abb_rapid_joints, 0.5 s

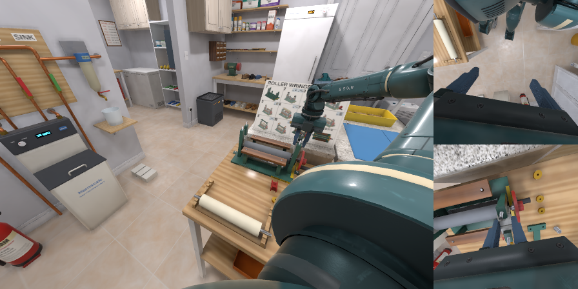R joints 12 118 -43 82 -56 68 40, 280 -654 165, 1 1 -100, -93 -38 -1, 24. L joints 153 38 -101 113 -34 98 -106, 260 124 418, 0 0 -100, 0 100 0, 110. Torso joints 385. Base. Head -39 34. Camera 98 -55 511, 64 -51 -57, -62 -78 0
T_ROB_R: MoveAbsJ [12.2,118.0,-43.0,82.3,-55.9,68.3,39.8], vmax, fine, tool0;
T_ROB_R: g_MoveTo 24.4;
T_ROB_L: MoveAbsJ [153.3,38.0,-101.2,112.9,-33.6,98.2,-105.9], vmax, fine, tool0;
T_ROB_L: g_MoveTo 110.0;
Set_torso [384.6];
Set_base [0.0,0.0,0.0];
Set_head [-38.6,34.5];

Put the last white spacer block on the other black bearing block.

T_ROB_R: MoveAbsJ [10.6,114.4,-44.9,82.8,-57.9,63.3,40.8], vmax, fine, tool0;
T_ROB_R: g_MoveTo 16.4;
Set_base [-0.1,0.0,0.0];
